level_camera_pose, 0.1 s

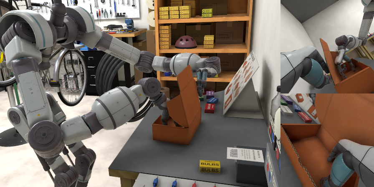R 128 569 1127, 0 100 1, 100 0 7, 39, tips 20 17 153, 21 98 154, 8 54 93. L 269 448 1292, -28 71 -65, 27 71 66, 0, tips 21 -44 153, 24 -73 155, 9 -54 93. Base. Camera 591, -2 32 95, 100 6 0
R532642532500600501600500507039t500500500i500500500m500500500 L567612573472571435527571566000t500500500i500500500m500500500 B500500500

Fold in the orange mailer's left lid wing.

R532647532500600501600500507036t502504500i500503500m500499500 L561613574484571431522571567000t500499500i500501500m500499500
